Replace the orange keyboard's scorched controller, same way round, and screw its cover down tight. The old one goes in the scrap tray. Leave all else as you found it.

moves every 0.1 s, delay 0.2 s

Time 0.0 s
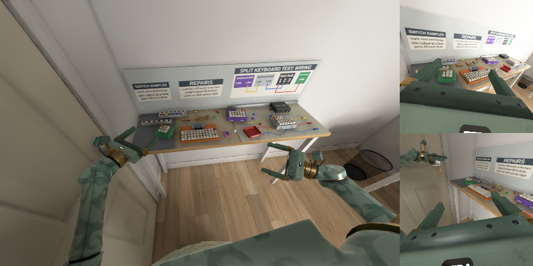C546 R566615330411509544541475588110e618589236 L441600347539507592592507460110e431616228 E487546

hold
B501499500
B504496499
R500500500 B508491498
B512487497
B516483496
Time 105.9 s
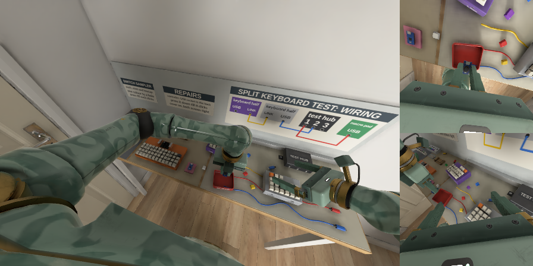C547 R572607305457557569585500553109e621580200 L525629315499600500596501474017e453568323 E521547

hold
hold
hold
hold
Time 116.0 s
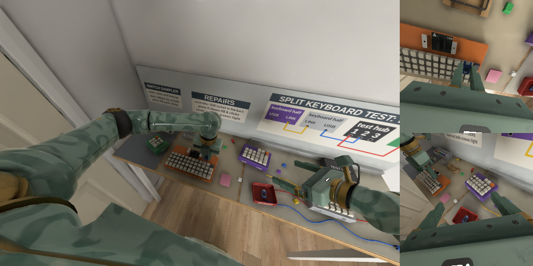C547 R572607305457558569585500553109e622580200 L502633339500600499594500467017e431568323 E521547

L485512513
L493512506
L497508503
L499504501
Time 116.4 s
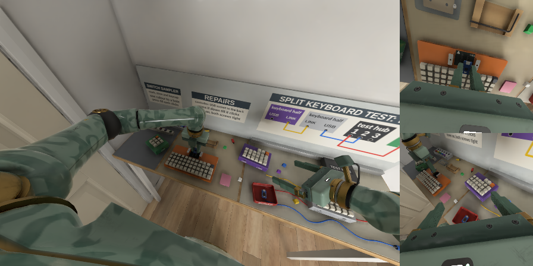C547 R573607305457558569585500553109e622580200 L493636348500600499594500467017e427569322 E521547

hold
L500500499
hold
hold
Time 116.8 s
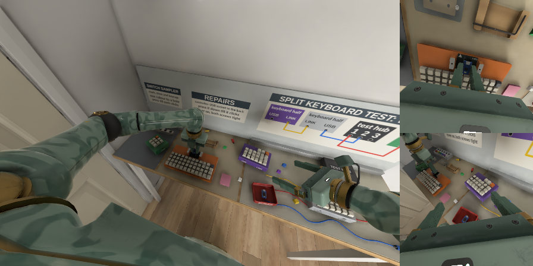C547 R572607305457558569585500553109e622580200 L492638349500600500594500467017e427570321 E521547

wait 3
L499502499
L499504499500499499500
L499504499
L500503500
L500503500
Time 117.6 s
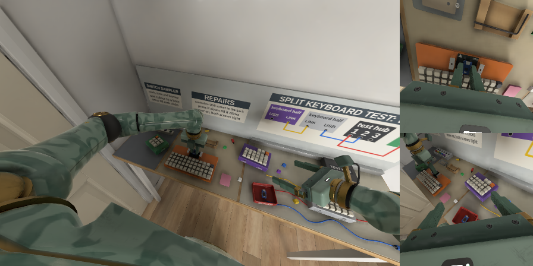C547 R572607305457558569585500553109e622580200 L492640348500600500595499467017e426571321 E521547

L500503500
L500503500
L500502499
L500501499
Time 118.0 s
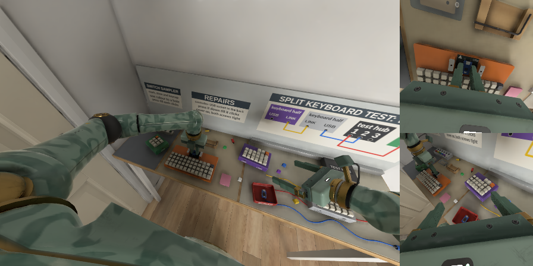C547 R572607305457558569585500553109e622580200 L492641349500600500595500467017e426571321 E521547

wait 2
L500501500
L500503500
L500505500
L500508499
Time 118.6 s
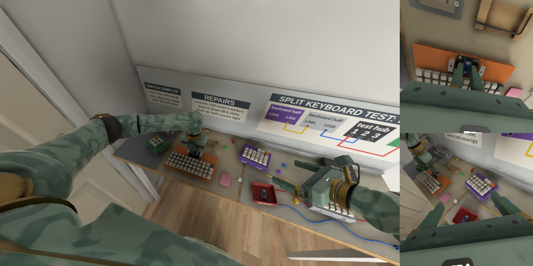C547 R572607305457558569585500553109e622580200 L492642349500600500595500467017e427572321 E521547

L499511499
L499513499
L499515499
hold
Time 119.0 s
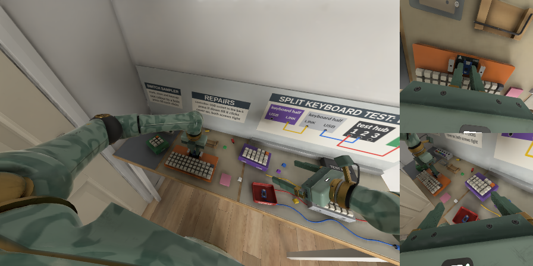C547 R572607305457557570585500553109e622580201 L492642349501600500595500467017e427572321 E521547

L499515499
hold
hold
L500515499
L500516499
hold
L500516499
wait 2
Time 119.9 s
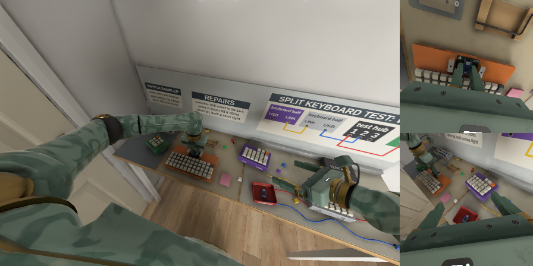C547 R573607305457557570585500553109e622580201 L492642350500600501595500467017e427572321 E521547

hold
L500514499
L500511499
L500507499
L500502499
L500500499
L500498499
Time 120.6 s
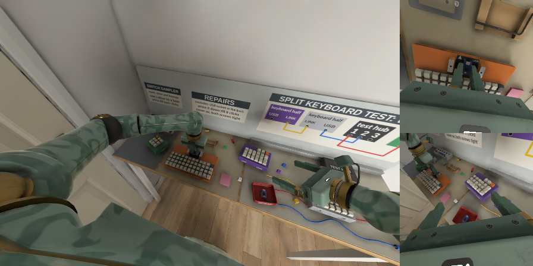C547 R572607305457558569585500553109e622580200 L492642349500600500595500467017e427572321 E521547

hold
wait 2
L500499499500500500511
hold
L500500499
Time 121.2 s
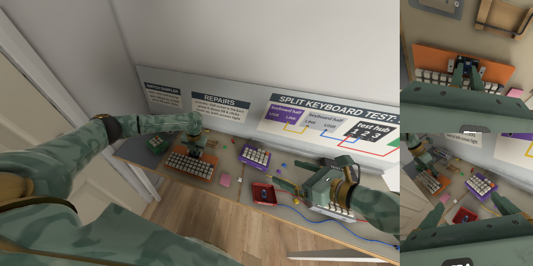C547 R572607305457558569585500553109e622580200 L492642348500600500594500467017e427572320 E521547

hold
hold
L499500500
hold
hold
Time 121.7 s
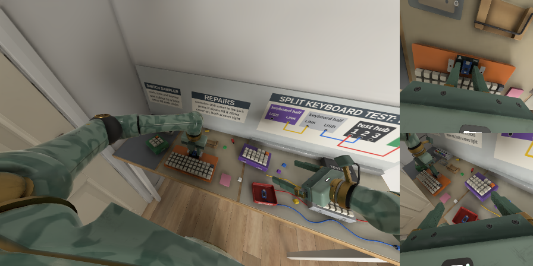C547 R572607305457558569585500553109e622580200 L492642348500600500594500467028e427572320 E521547

hold
L500495500
L500489501
L499486505503500498500
L497486511507500497540
